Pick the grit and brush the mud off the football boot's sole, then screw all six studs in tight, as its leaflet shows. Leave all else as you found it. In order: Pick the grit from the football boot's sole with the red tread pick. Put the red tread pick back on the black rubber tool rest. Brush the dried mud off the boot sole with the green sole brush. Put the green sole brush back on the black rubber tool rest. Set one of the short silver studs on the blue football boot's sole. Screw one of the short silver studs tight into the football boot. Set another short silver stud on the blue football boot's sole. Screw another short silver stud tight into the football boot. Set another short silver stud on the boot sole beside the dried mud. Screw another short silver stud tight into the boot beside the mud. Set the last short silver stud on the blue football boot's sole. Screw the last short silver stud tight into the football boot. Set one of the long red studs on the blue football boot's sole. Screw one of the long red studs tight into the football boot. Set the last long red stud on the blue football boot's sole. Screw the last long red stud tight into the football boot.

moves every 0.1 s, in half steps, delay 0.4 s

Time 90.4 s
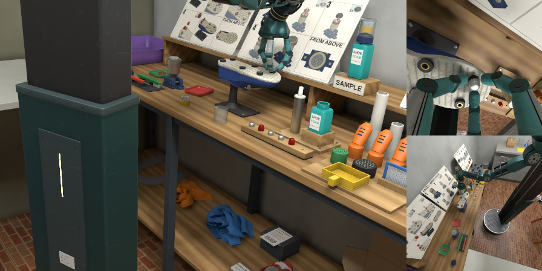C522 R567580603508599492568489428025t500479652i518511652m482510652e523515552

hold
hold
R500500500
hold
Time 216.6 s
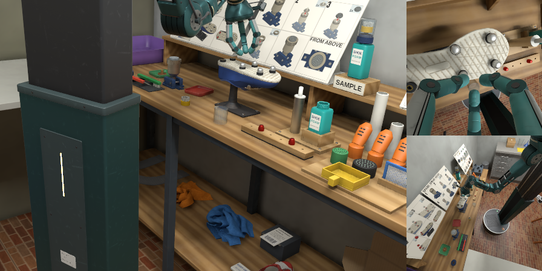C522 R544568605531594486498486401020t500482652i516509652m484509652e494538545

R511504442445410463500
R513502439444410468500
R514502434444410471500
R517502431443408472500
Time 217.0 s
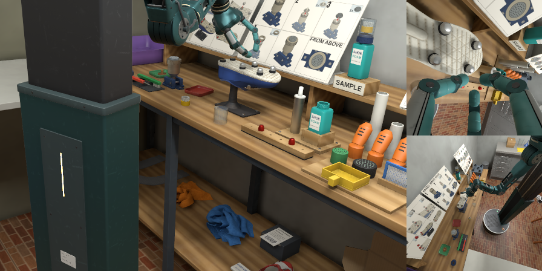C522 R546567594569572487544445429021t500481652i516509652m483510652e486543538

R518502427440408475500
R518502427439412480500
R518506430438414481500
R519520438437414486500
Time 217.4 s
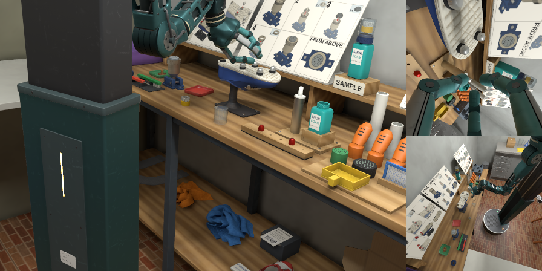C522 R549567581583554514555417492021t500481652i516509652m483510652e479547523

R520534447432412492500
R518546465433412497500
R514552483433410500500
R512554497435410504500
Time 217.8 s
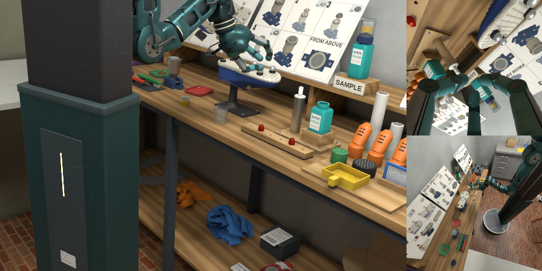C522 R552568567572555542527422556021t500481652i516509652m483510652e472549511

R510552503435410507500
R508548506435410507500
R507548508436408510500
R505546509436410513500
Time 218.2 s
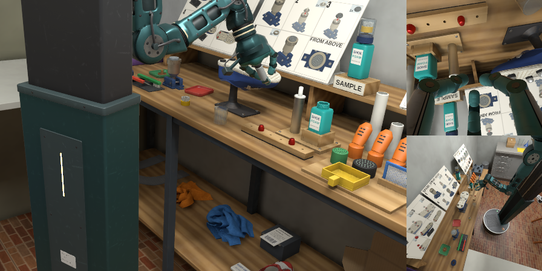C522 R555578560542577549476457587021t500481652i516509652m483510652e474549512

R504544508438416514500
R503556505456442511500
R502572501479472504500
R498566499494492501500
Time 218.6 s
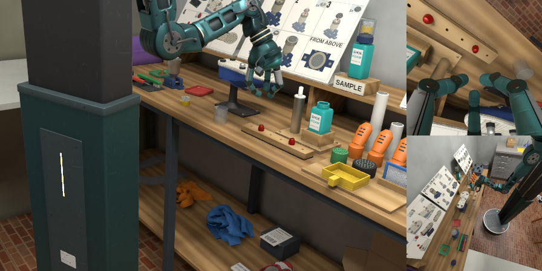C522 R556590561509597524425491566021t500481652i516509652m483510652e484547519

R497546497
R500524500
hold
hold
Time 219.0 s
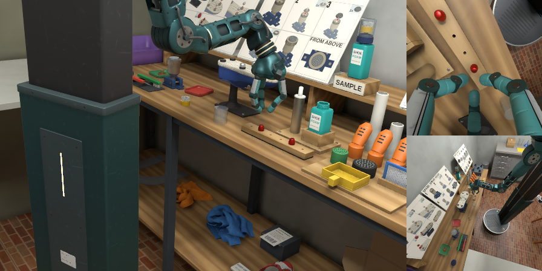C522 R556603561499600499407499536021t500481652i516509652m483510652e490545526

hold
R498508499
R500516500
R500526500
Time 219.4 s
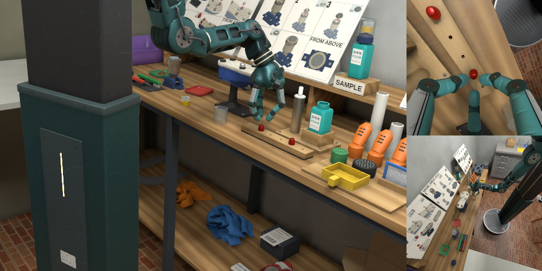C522 R556607561499600499407499537021t500481652i516509652m483510652e490545526

R502532501
R502530501
R502520501
R500512500
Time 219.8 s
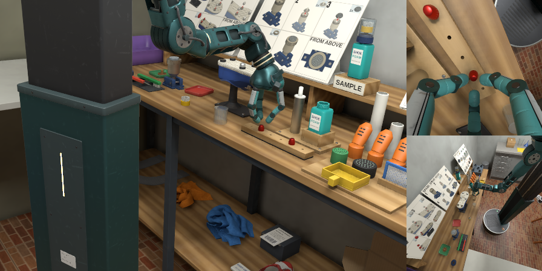C522 R556609561499600499407499537021t500481652i516509652m483510652e490545526

R500508500
hold
R500502500
hold
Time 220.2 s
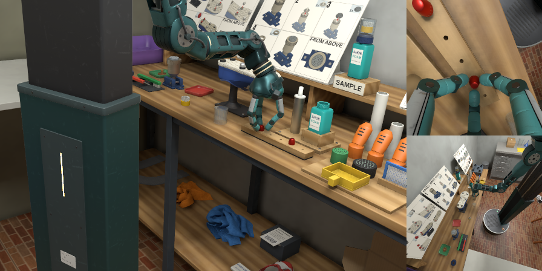C522 R556615561499600499407499537021t500481652i516509652m483510652e491545526

hold
Rt500504500i496498500m504498500
hold
Rt500505500i496497500m504498500
Rt500501500i499499500
Rt500504498i494496497m505497498
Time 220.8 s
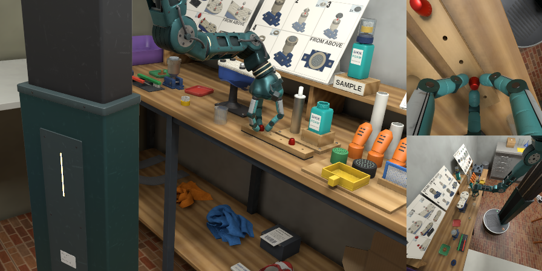C522 R556615561499600499407499537021t500481652i516509652m483510652e491545526

Rt500508496i489494494m510495495
Rt500510494i486492491m513493492
Rt500510495i487492492
hold
Rt500509496
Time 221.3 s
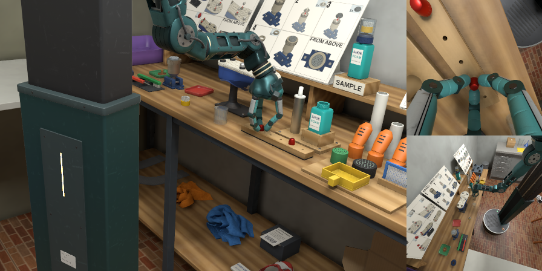C522 R556615561499600499407499537014t500484652i513508653m487508652e491545527

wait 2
R501496498t500508497i490494494m509495495
R501490498t500506497i491494495m508495496
R500480500t500506497i492495495m507496496
R499468502500498500500i493495496m506496496
R496444505500494500500t500505498i493495497m506496497
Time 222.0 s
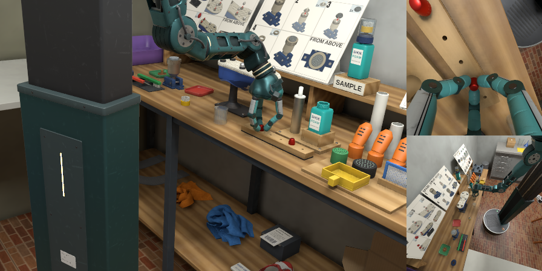C522 R556616561499600499407499537012t500485652i512507652m488507652e491545527

R492426509500488500500i494495497m505497497
R487426516500478500500i494495497
R482436522500470500500i494495497
R479442527500464500500i494495497m505497498
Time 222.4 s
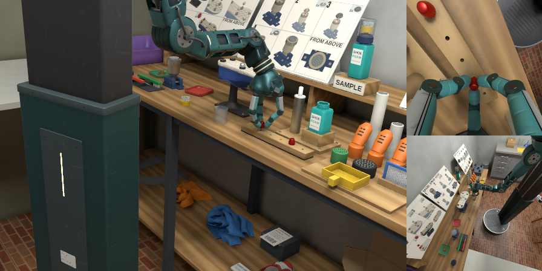C522 R556612561499600499407499536013t500485652i513507652m487507652e490545526

R477446528500462500500i494495497
R479448527500464503500i494495497
R479448527500464503500t500504498i494495496
R479446527500464500500i494495496
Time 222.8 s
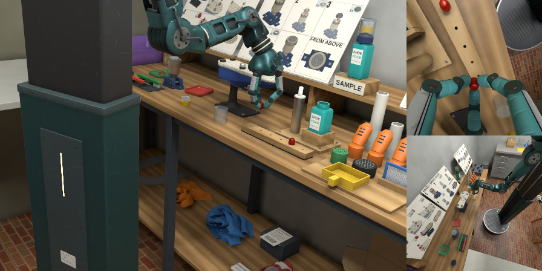C522 R553595565500600499402500519013t500485652i513507652m487508651e487546525

R477446528500462500500i494495496
R478448531502464501500i495496497
R478452534502464501500i495496497
R477458545500464500500i495495497
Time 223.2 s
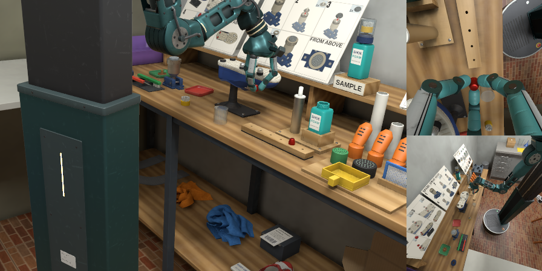C522 R549584571499600499400499492013t500484652i513507652m487508652e487546525

R474466561500464500500i495495497
R472480580502466501500i495495497
R471494594502466501500i495495497
R471500603500468500500i495495497
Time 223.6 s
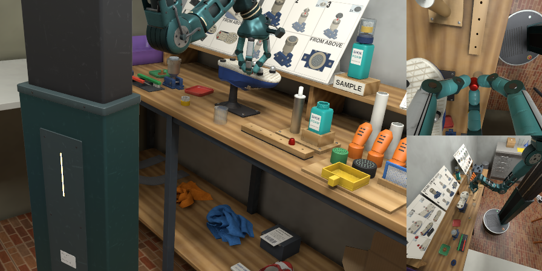C522 R544574577500600499406500466014t500484652i513507652m487508652e488545529

R470502604502470501500i495495497
R470502604502472501500i495495497
R470502601503470500500i495495497
R471502600503470500500i495495497
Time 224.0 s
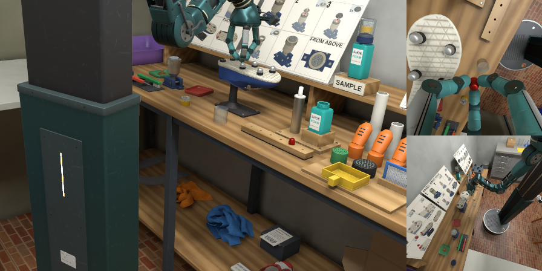C522 R539570592500600499416500446014t500484652i513507652m487508652e490543536

R473502594503472500500i495495497
R478502575503480500500i495495497m504496497
R486502550503486500500i495495497m504496497
R494500523i495495497m504496498
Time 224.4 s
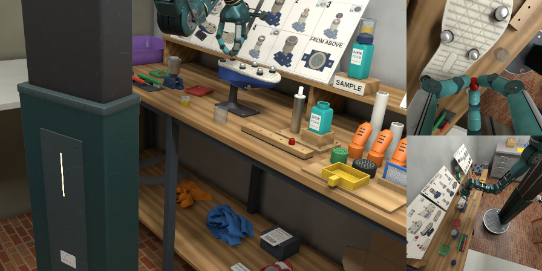C522 R533571614500600499429499429014t500484652i513507652m487508652e491537548

Rt500505498i495495497m504496498
R501498498500500500500i495495497m504496498
R501500498500500500500i495495497m504496498
R500500500i495495497m504496498
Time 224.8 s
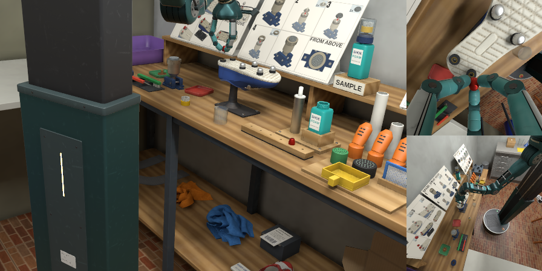C522 R528571630500600500441500419014t500484652i513507652m487508651e492531557

R500502500i495495497m504496498
R500510500i495495497m504496498
R498520499i495495497m504496498
R498526499i495495497m504496497
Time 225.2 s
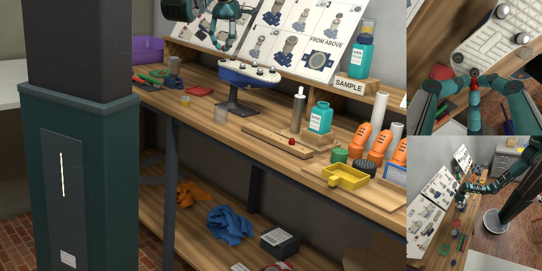C522 R528571631500600500442500418014t500485652i513507652m487508652e492531558

R500524500i495495497m504496497
R500520500i495495497m504496498
R500518500i495495497m504496498
R500514500i495495497m504496498
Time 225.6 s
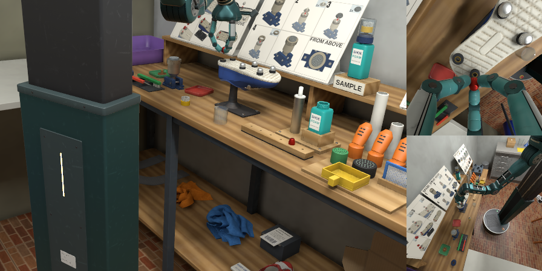C522 R528573631500600500442500418014t500485652i513507652m487508652e492531557

R500508500i495495497m504496498
Ri495495497m504496497
R499504502500506500500i494494497m505496498
R502506501497546503500i494494497m504496498
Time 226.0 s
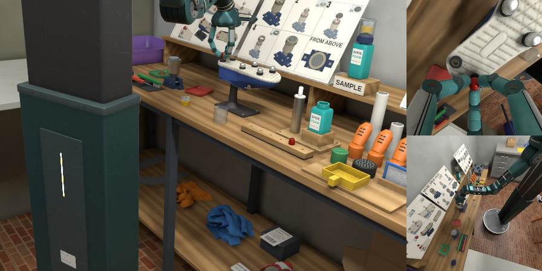C522 R528578631500600500442500418014t500485652i513507652m487508652e492532557

R502506501495590506500i495495497m504496498
R500506503495614506500i495495497m505496497
R500506500497618507500i495495497m505496497
R500504500498618509500i495495497m505496498
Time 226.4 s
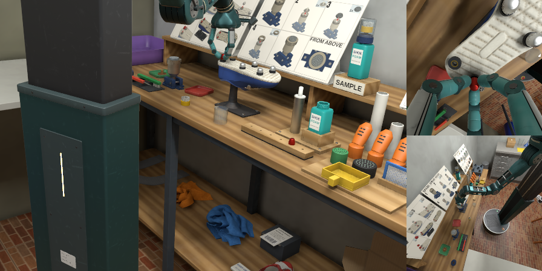C522 R528578631500600500441500419013t500485651i513508652m487508652e492532557

R500504500498620509500i495495497m504497498
R500506500499620507500i495495497m504497498
R500506500502620507500i495495497m504497497
R498504499504618508500t500503499i495495498m504497498
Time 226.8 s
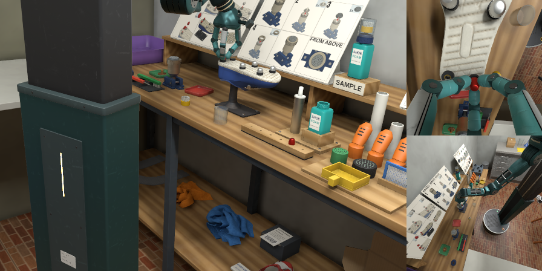C522 R528578631495600500403495478013t500485651i513508652m487508652e491525565

R498504499507618508500i495495497m504497498
R498504499508618506500i494494497m504497498
R497504500506618505500i494494497m504497498
R497504500505618504500t500504498i495495497m504497498
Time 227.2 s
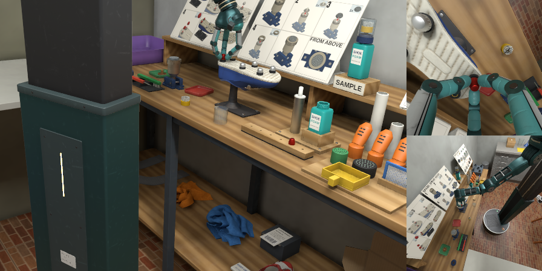C522 R528579630492599508420489559013t500485651i513508652m487507651e496513575

R497504503502620501500i495495497m504497498
R497504503500620503500i495495497m504497498
R497504503500618503500i495495497m504497498
R499504504499618504500i495495497m504497498
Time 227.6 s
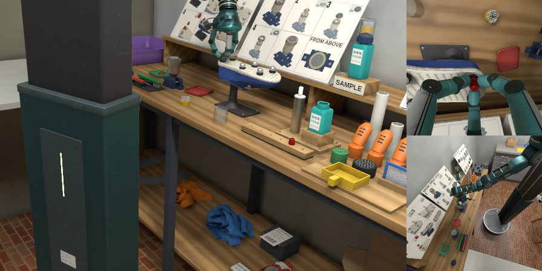C522 R528579630499598518490482598013t500485652i513507652m487508651e501505578

R499504504498620506500i495495497m504497498
R502504504499620507500i495495498m504497498
R502504504501620508500i495495497m504497498
R502504504502618507500i495495497m504497498
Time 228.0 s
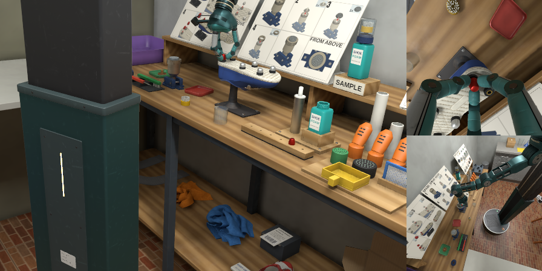C522 R528579630513598514567481572013t500485651i513507652m487508651e504504578

R503504503503618505500i495495497m504497498
R502502501503618505500t500505498i496495497m504496498
R502502501503618503500i496495498m504496498
R502504501503618503500i495495497m504496498
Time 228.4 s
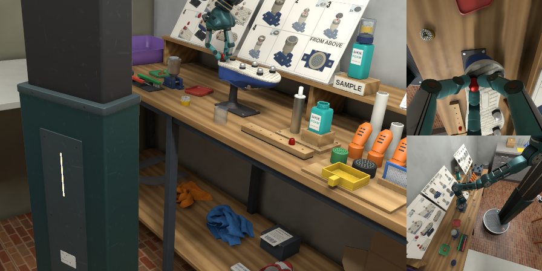C522 R528579631514599498598486486014t500485651i513507652m487508651e505513571

R502504501504618501500i495495497m504496498
R502502501503618500500i495495497m504496498
R502502501503612500500i495495498m504496498
R502502501503572500500i495495498m504496498
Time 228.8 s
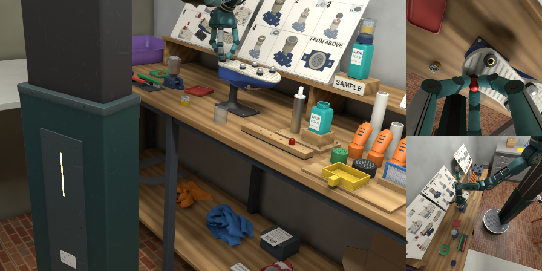C522 R528579631508599491563488424014t500485651i513507652m487508651e502521565

R500502503501530498500i495495497m504496498
Ri495494497m504496498
Ri495495497m504496498
Rt500503499i496496498m503497499
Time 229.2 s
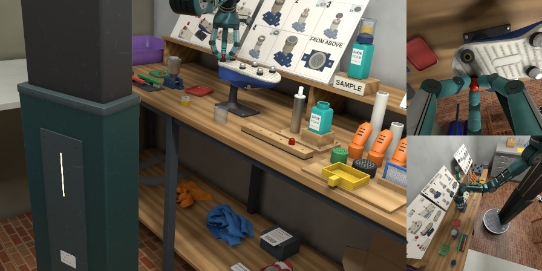C522 R528579631497599490479490403014t500485651i513507652m487508651e496528560

R499502502500498500500t500501500i499499500m501499500
Rt500499500i501500500m499500500
R500504500500498500500t500499500i501501500
R500504500500490500500t500498500i501501500m498501500
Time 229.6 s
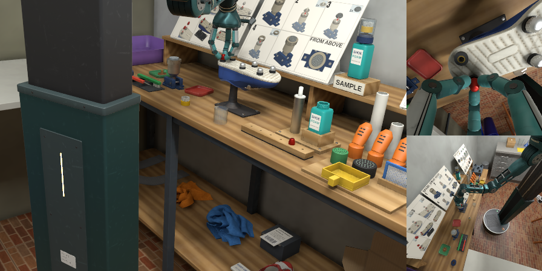C522 R528579631497599490474490404014t500485651i513507652m487508652e496528561

R500502500497452500500t500497500i502501500m498501500
R499500502494412501500t500497500i503502500m497502500
R499500502496390499500
R500500500498384499500t500498500i503502500m498501500
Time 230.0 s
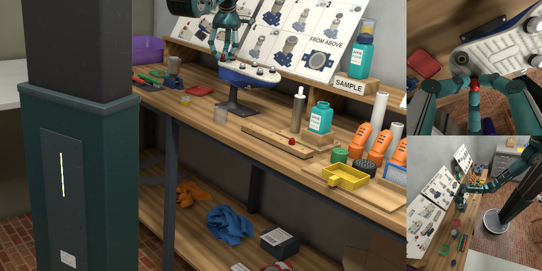C522 R528579631498599490477490403017t500483652i515509652m485508652e496528560

R500500500500384500500t500498500m498501500
R500498500500384500500
R500498500498382499500
R500498500498382499500t500499501m499500501
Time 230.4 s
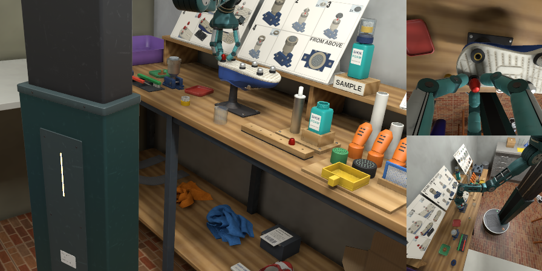C522 R528580631507599488546486412024t500480652i518510652m482510652e500523564

R498500499500382497500
R498500499500382497500
R498500499501382496500
R500498497501384496500
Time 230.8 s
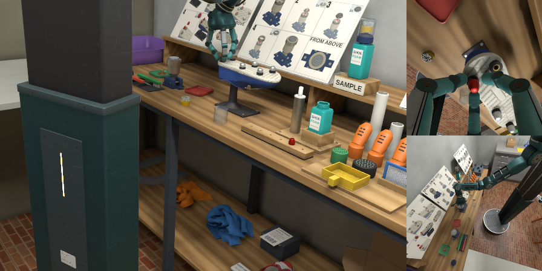C522 R528579631514599495593485466027t500478652i519511652m481511652e504516569

R501500496501384496500
R501498498501382498500
R501500498500382500500
R500498500498384499500
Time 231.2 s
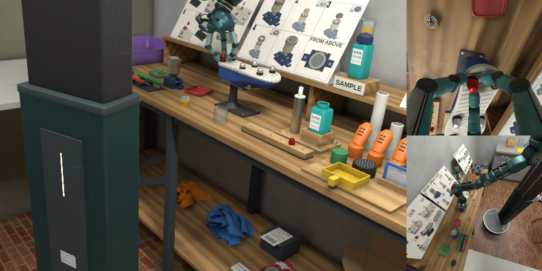C522 R528580631515598509586483547028t500478653i519511652m481511653e505506576

R504498501497384497500
R510500503497384497500t500503499
R519498505498382496500t500503498
R528498510501382493500t500504498m502499499
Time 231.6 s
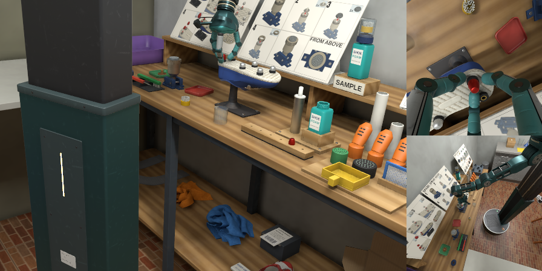C522 R527580630503598518521482596029t500476654i519511652m481511653e503503579

R534496515505382491500
R538494526509380492500m502499498
R538492536512378492500m502499499
R510510516501380496500t500498501m501500500
